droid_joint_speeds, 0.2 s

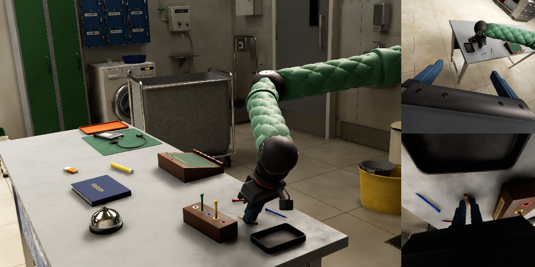R joints 85 34 -94 83 -111 102 -42, 898 -247 15, 1 -44 -90, 100 2 0, 12. L joints 62 57 -44 144 58 -71 -134, 610 131 301, 68 -52 -51, -59 -81 5, 110. Torso joints 573. Camera 1592 465 511, -59 -76 -26, -78 62 -5

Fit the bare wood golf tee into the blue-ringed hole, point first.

[0.00, -0.01, 0.00, 0.00, 0.00, 0.00, 0.00, 1.00, 0.00, 0.00, 0.00, 0.00, 0.00, 0.00, 0.00, 0.00, 0.000]
